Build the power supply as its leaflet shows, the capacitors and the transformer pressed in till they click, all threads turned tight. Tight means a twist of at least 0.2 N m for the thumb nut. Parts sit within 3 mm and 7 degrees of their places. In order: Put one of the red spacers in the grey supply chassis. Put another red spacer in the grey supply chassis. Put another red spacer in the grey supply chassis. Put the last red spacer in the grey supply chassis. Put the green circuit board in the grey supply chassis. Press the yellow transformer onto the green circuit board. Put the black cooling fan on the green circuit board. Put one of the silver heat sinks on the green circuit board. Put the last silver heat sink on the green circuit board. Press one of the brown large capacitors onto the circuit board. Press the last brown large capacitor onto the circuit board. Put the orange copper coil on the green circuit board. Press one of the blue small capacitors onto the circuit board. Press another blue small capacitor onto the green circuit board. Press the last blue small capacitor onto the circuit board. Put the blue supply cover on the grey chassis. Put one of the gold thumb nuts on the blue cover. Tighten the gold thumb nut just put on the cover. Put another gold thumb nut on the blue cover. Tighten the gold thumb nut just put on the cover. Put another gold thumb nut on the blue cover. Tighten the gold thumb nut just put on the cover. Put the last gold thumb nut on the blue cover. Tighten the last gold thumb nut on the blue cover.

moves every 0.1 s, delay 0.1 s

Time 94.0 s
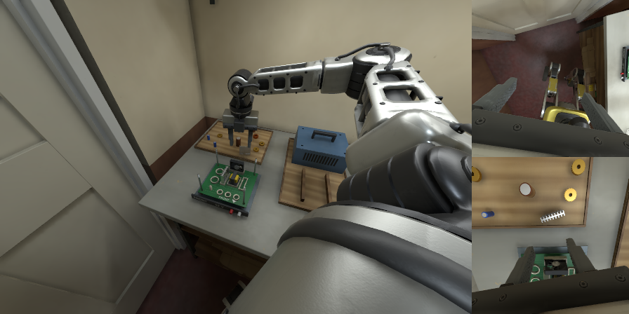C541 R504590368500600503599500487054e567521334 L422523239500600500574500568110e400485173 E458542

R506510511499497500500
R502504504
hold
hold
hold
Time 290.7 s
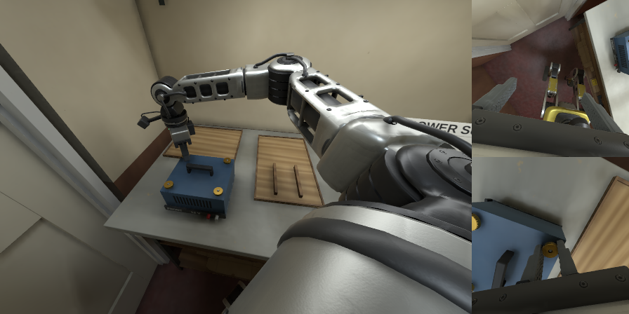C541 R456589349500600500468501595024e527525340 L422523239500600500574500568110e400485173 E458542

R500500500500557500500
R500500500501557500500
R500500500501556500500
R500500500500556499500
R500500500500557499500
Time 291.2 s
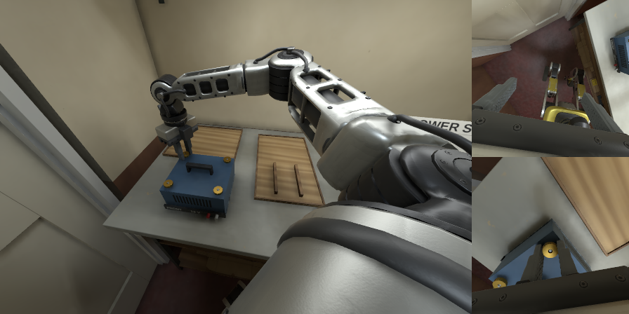C541 R456589349500600500565500576024e527523340 L422522239500600500574500567110e401485173 E458542

R500500500501557499500e499493499
R500500500501557499500
R500500500500556499500
R500500500500556500500
R500500500500557500500
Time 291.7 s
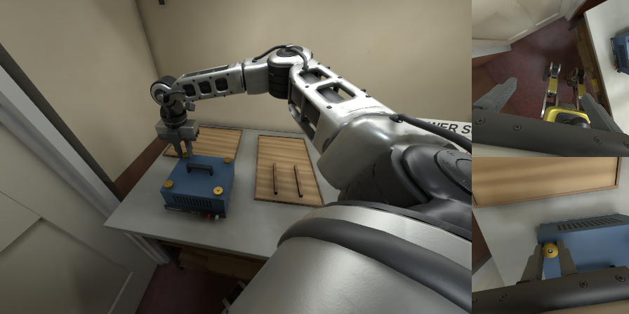C541 R456589349500600500598500482024e526522340 L422523239500600500574500567110e400485173 E458542

R500500500500557500500
R500500500500554499500
R500500500500541499500
R500500500500521500510
R500500500500487500500e500496499
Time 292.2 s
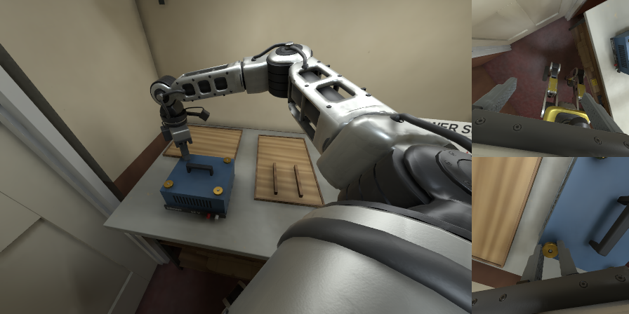C541 R456589349501600500543499410024e526521339 L422523239500600500574500567110e400485173 E458542

R500500500500457500500
R500500500500442500500
R500500500500439500500
R500501500499439500500
R500500500499439500500
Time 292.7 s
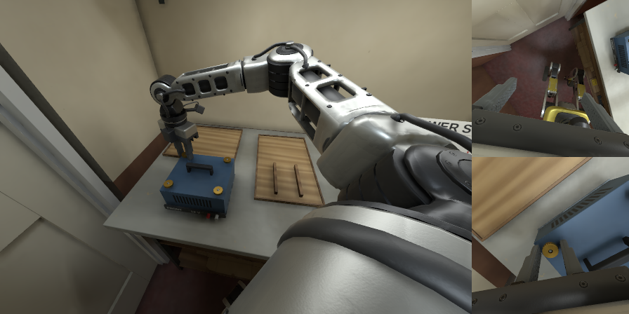C541 R456589349501600500585499448034e526521339 L422523239500600500574500567110e401485173 E458542

R500500501500439500500
R500500500500439501500
R500500500499440500500e501500500
R500500500500440500500
R500500500500439500500
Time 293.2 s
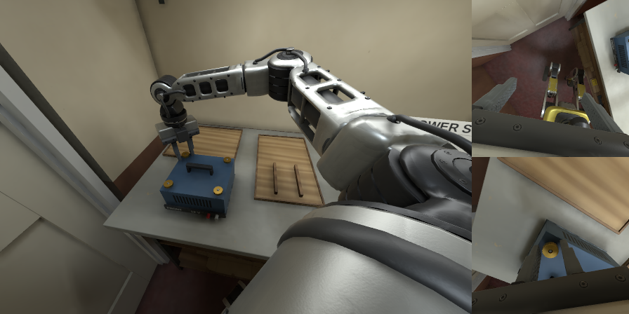C541 R456589349500600500584500554034e526523340 L422523239500600500574500567110e400485173 E458542

R500500500499439500500
R500500500499439500500
R500500500499439501500
R500500500500439501500e502499500
R500500500500440500500
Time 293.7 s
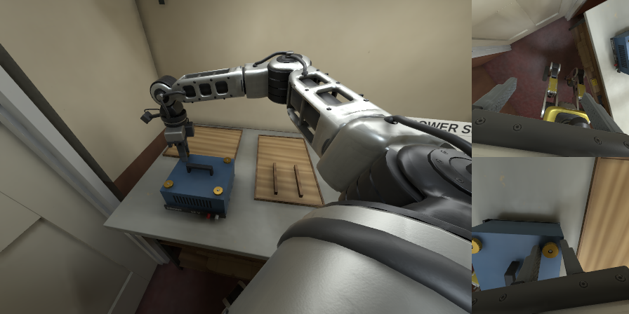C541 R456589349500600499477501597034e527525340 L422523239500600500574500567110e400485173 E458542

R500500500500440500500
R500500500499439500500
R500500500500439500500
R500500500500439500500
R500500500499439500500
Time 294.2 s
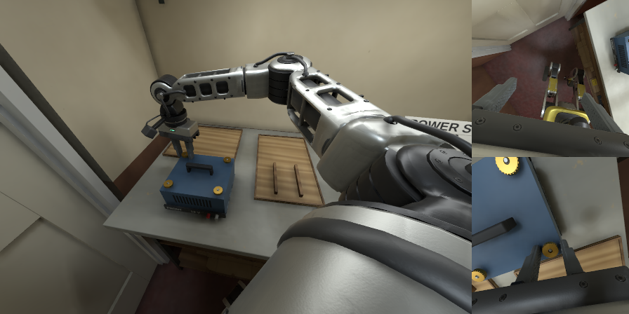C541 R456589349500600500406501533034e527526340 L422523239500600500574500567110e400485173 E458542

R500500500499439500500e499499500
R500500500500439500500
R500500500500442500500
R500500500500457500500
R500500500500478500466
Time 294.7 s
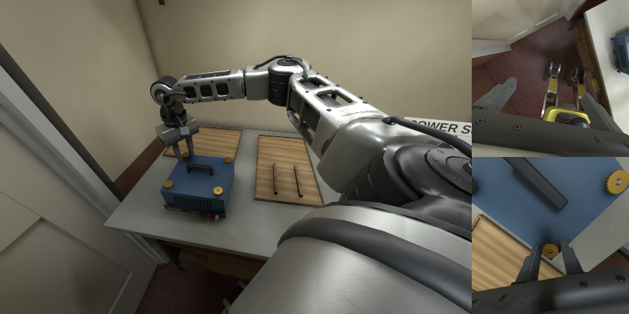C541 R456590349501600500436500423034e527527340 L422523239500600500574500567110e400485173 E458542

R500500500500513500500
R500500500500544500500
R500500500500558500500
R500501500500560500500e498497500
R500501500500561500500
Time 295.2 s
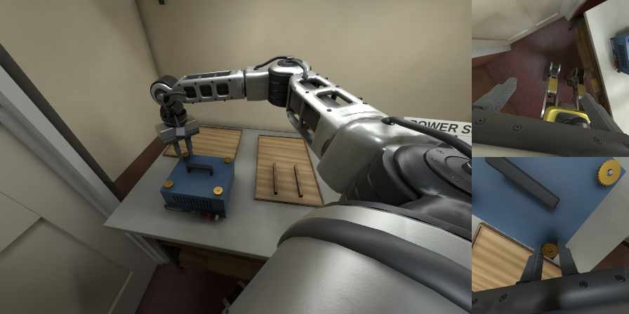C541 R456589349500600500415500448025e527527340 L422523239500600500574500567110e400485173 E458542

R500501500501561500500
R500501500500561500500
R500501500500561500500e499497500
R500501500500561499500
R500501500500561499500
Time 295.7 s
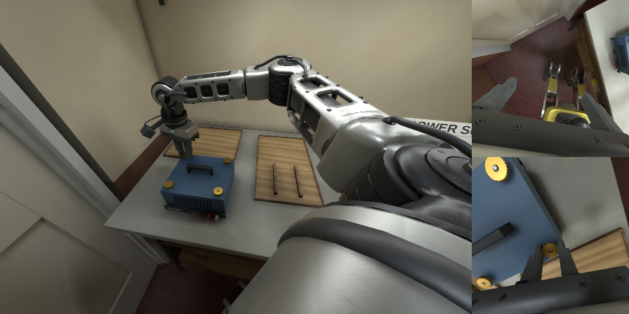C541 R456590349500600500410500544025e527526340 L422524239500600500574500567110e400485173 E458542

R500501500500561499500
R500501500500560499500
R500501500501560499500e498495499
R499501500501561499500
R499501500500561500500
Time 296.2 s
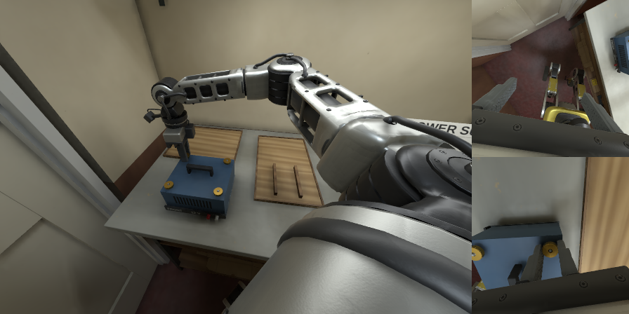C541 R456590349500600500511500599025e527525340 L422524239500600500574500568110e400485173 E458542

R499501500501561500500
R500501500501561500500
R500501500501561500500e501494499
R500501501501561500500
R500501501500561500500
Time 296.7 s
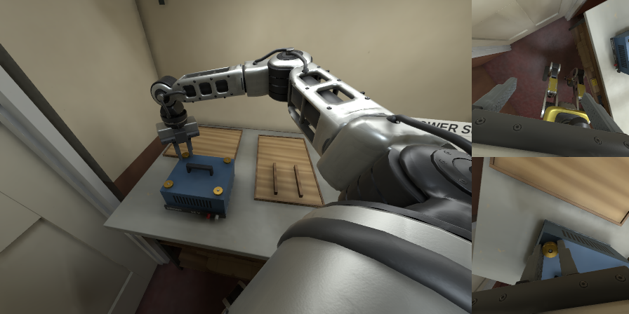C541 R456589349500600500594500533025e526523340 L422523239500600500574500568110e400485173 E458542

R500501501500561499500
R500501500501561499500
R500501500501561499500
R500501500500558499500
R500501500500543500500
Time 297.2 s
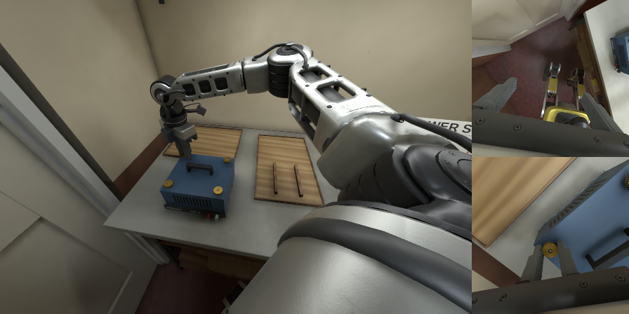C541 R456589349500600500571500429025e526521339 L422523239500600500574500567110e400485173 E458542

R500501500500526500500
R500500500500512500500
hold
hold
R500500500500475500510e499498500
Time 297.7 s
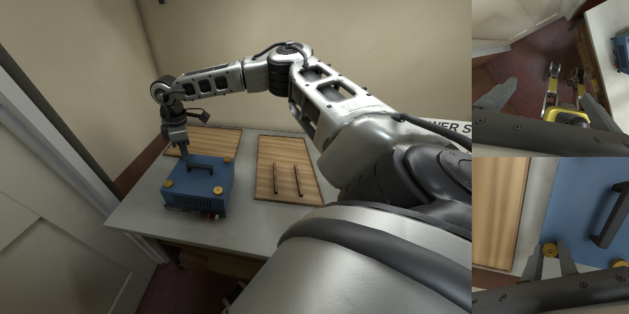C541 R456589349500600500533500406025e526521339 L422523239500600500574500567110e401485173 E458542

R500500500500450500500
R500500500499440500500
R500501500499440500500
R500500501500440500500
R500500500500439500500
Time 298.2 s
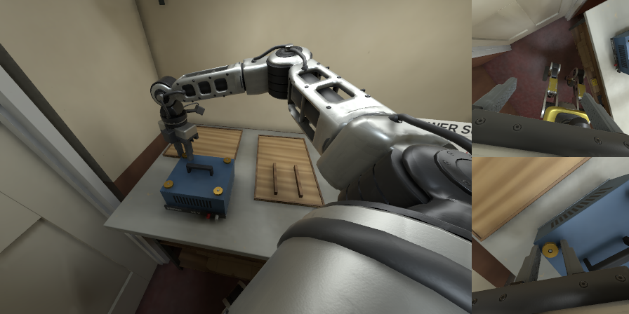C541 R456590349501600499585499448035e526522340 L422523239500600500574500567110e400485173 E458542

R500500500500439500500
R500500500500439501500e502499500
R500500500499439501500
R500500500499439500500
R500500500500440500500
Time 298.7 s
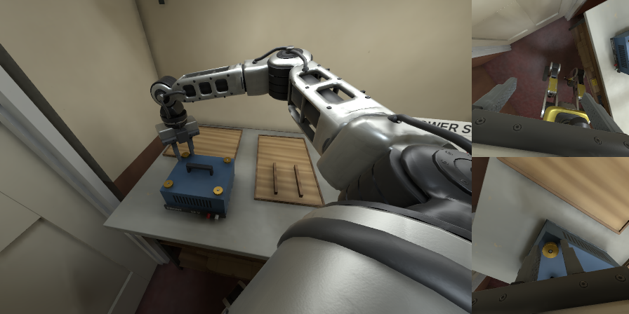C541 R456590349500600500584500554035e527523340 L422523239500600500574500568110e400485173 E458542

R500500500500439500500
R500500500500439500500
R500500500499439500500
R500500500499439500500e500500500
R500500501500440500500
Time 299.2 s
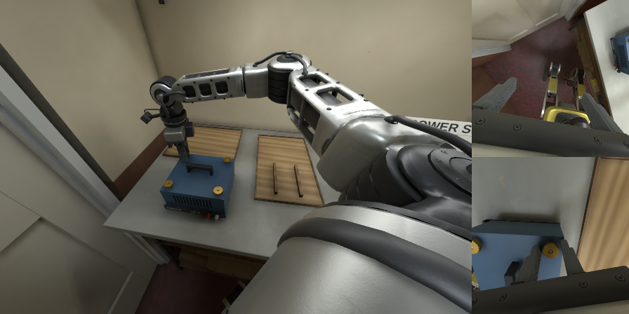C541 R456589349501600500477500597035e527525340 L422523239500600500574500567110e400485173 E458542

R500500500500440501500
R500500500499439500500
R500500500499439500500
R500500500500439500500
R500500500500439500500e499500500
